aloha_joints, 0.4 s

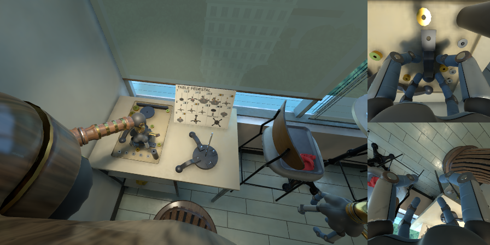R joints 107 88 -128 134 60 -65 -55, 304 -499 1133, 0 0 -100, 0 100 0, 80, tips 0 -50 179, 50 0 179, 0 50 179, -50 0 179. L joints 84 55 -124 97 41 -73 90, 475 448 911, -2 14 -99, -59 -80 -10, 59, tips 0 39 178, 40 0 179, 0 -40 178, -40 0 178. Torso joints 671. Base. Camera 101 21 1902, 52 17 -84, 31 -95 0
[1.462, 0.963, -2.163, 1.701, 0.721, -1.277, 1.564, 0.30, 0.000, 0.039, 0.178, 0.040, 0.000, 0.179, 0.000, -0.040, 0.178, -0.040, 0.000, 0.178, 1.865, 1.544, -2.239, 2.344, 1.048, -1.133, -0.963, 0.41, 0.000, -0.050, 0.179, 0.050, 0.000, 0.179, 0.000, 0.050, 0.179, -0.050, 0.000, 0.179, 0.671, 0.000, 0.000, 0.000]

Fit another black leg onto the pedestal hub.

[1.457, 0.947, -2.168, 1.670, 0.710, -1.260, 1.557, 0.31, 0.000, 0.040, 0.178, 0.040, 0.000, 0.178, 0.000, -0.040, 0.179, -0.040, 0.000, 0.178, 1.866, 1.544, -2.239, 2.344, 1.048, -1.132, -0.964, 0.41, 0.000, -0.050, 0.179, 0.050, 0.000, 0.179, 0.000, 0.050, 0.179, -0.050, 0.000, 0.179, 0.671, 0.000, 0.000, 0.000]
